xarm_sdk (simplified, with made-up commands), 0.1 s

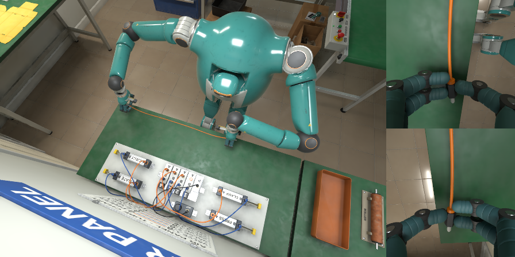R 291 -530 18, 1 -8 -100, 100 2 1, 7, tips 0 -13 129, 12 10 130, -12 11 130. L 284 103 18, 1 7 -100, -100 -2 -1, 7, tips 0 14 129, 12 -9 130, -12 -10 131. Base. Camera 651 75 955, -35 -19 -92, -36 93 -5
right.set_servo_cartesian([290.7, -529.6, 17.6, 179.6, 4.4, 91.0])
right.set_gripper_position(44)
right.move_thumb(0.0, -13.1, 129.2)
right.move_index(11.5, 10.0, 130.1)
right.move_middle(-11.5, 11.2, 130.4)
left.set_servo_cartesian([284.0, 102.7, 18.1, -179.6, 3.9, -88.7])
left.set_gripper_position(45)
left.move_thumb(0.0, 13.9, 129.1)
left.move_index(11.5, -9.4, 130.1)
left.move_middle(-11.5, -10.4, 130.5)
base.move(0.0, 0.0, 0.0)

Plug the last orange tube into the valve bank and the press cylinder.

right.set_servo_cartesian([290.7, -528.6, 23.6, 179.6, 4.4, 91.0])
right.set_gripper_position(0)
right.move_thumb(0.0, -9.1, 127.2)
right.move_index(11.5, 7.3, 129.0)
right.move_middle(-11.5, 6.2, 128.4)
left.set_servo_cartesian([283.9, 101.0, 22.9, -179.7, 3.9, -88.7])
left.set_gripper_position(0)
left.move_thumb(0.0, 8.9, 127.1)
left.move_index(11.5, -5.4, 129.1)
left.move_middle(-11.5, -5.5, 128.5)
